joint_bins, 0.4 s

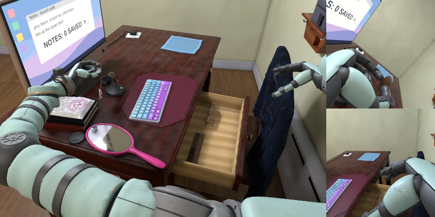R joints 77 34 -30 131 71 -114 147, 501 26 392, 24 77 -59, 97 -23 9, 81, tips 13 -10 103, 18 89 104, 3 90 105. L joints 43 87 -39 61 7 50 144, 634 522 322, 47 -88 -4, -88 -47 -5, 6, tips 15 -25 90, 15 -50 92, 5 -37 54. Torso joints 139. Camera -53 237 718, 78 10 -62, 13 -99 1

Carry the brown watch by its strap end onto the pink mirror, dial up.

128 128 128 128 128 128 128 255 128 128 128 128 128 128 128 128 128 160 128 103 136 94 118 149 0 128 128 128 128 128 128 128 128 128 128
